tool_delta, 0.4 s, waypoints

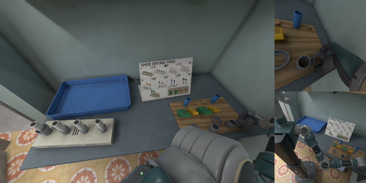R 670 613 274, -6 100 5, 59 0 81, 51, tips 15 13 124, 24 79 125, 6 80 125, -10 40 61, -21 40 55. Base. Head -37 48. Camera 1475, 0 75 67, 100 0 0

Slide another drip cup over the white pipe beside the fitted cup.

R539492438500500500486t501515498i499492499m500492498r500501496l500501497
